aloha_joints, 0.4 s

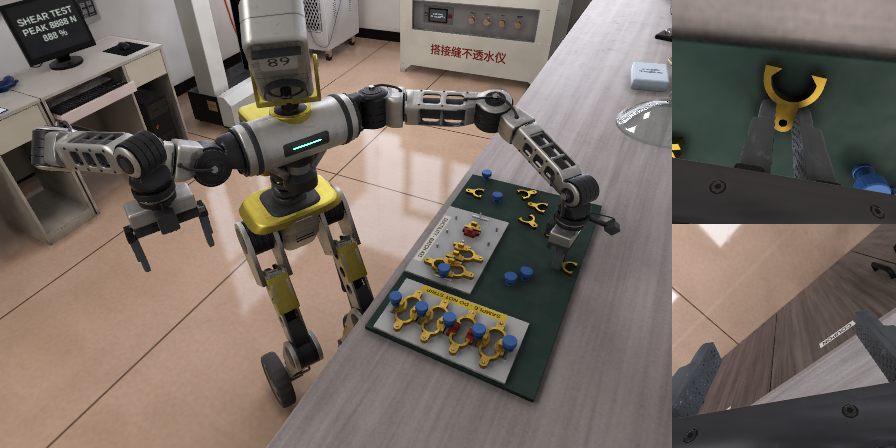R joints 12 115 13 117 -56 100 -149, 292 -362 297, 0 0 -100, 0 100 0, 110. L joints 91 52 -111 59 -79 74 26, 527 439 25, 0 0 -100, 35 -94 0, 15. Torso joints 360. Base. Camera 1043 -392 881, -70 34 -63, 49 87 -8
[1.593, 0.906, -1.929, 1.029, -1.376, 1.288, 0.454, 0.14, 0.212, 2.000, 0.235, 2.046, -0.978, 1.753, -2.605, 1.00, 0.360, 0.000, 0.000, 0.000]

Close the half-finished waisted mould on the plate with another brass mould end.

[1.636, 0.924, -1.923, 1.060, -1.384, 1.330, 0.469, 0.00, 0.212, 2.000, 0.235, 2.046, -0.979, 1.753, -2.605, 1.00, 0.360, 0.000, 0.000, 0.000]
